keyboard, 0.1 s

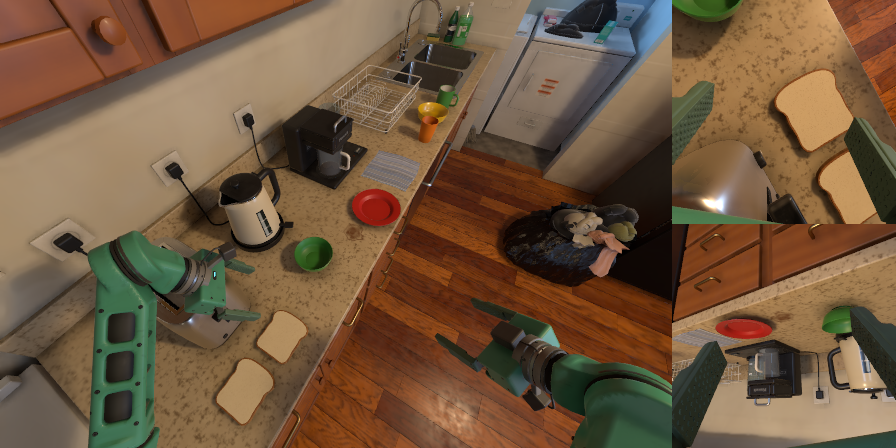R 250 522 144, -33 72 60, -78 15 -61, 98. L -194 549 218, 49 86 15, 29 0 -96, 104. Base. Camera 1639, 0 80 60, 100 0 0

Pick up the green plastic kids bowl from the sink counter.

R> a1 f5 w9 i3 q2 l1 x40 L> d13 f4 w6 k1 q1 j1 x40
